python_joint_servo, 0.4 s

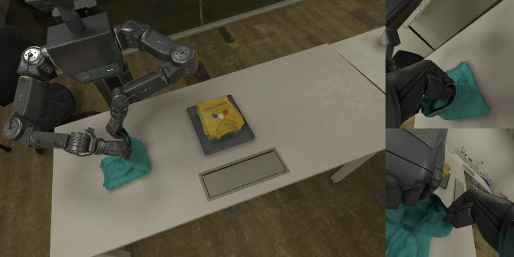R joints 67 28 -72 93 89 -56 -24, 507 26 174, -2 14 -99, 17 98 13, 0, tips 12 33 105, 18 41 105, 5 44 106, -10 39 102, -23 40 92. L joints 90 37 -101 124 70 -52 22, 398 12 174, 1 11 -99, -34 94 10, 0, tips 12 -30 105, 18 -42 105, 3 -40 105, -11 -38 102, -24 -39 92. Torso joints 708. Base. Camera 1034 234 997, -54 9 -83, 31 95 -10
right.servo_j([1.167, 0.494, -1.264, 1.620, 1.549, -0.972, -0.420])
right.gripper.move(0.000)
right.move_thumb(0.012, 0.033, 0.105)
right.move_index(0.018, 0.041, 0.105)
right.move_middle(0.005, 0.044, 0.106)
right.move_ring(-0.010, 0.039, 0.102)
right.move_little(-0.023, 0.040, 0.092)
left.servo_j([1.576, 0.654, -1.771, 2.171, 1.218, -0.906, 0.387])
left.gripper.move(0.000)
left.move_thumb(0.012, -0.030, 0.105)
left.move_index(0.018, -0.042, 0.105)
left.move_middle(0.003, -0.040, 0.105)
left.move_ring(-0.011, -0.038, 0.102)
left.move_little(-0.024, -0.039, 0.092)
torso.move(0.708)
base.move(0.000, 0.000, 0.000)

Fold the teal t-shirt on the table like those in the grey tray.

right.servo_j([1.163, 0.497, -1.262, 1.620, 1.552, -0.969, -0.427])
right.move_thumb(0.018, 0.069, 0.083)
right.move_index(0.015, 0.020, 0.094)
right.move_middle(0.004, 0.033, 0.100)
right.move_ring(-0.010, 0.039, 0.103)
left.servo_j([1.577, 0.647, -1.771, 2.168, 1.218, -0.910, 0.390])
left.move_thumb(0.018, -0.068, 0.083)
left.move_index(0.015, -0.021, 0.094)
left.move_middle(0.005, -0.031, 0.100)
left.move_little(-0.023, -0.040, 0.092)
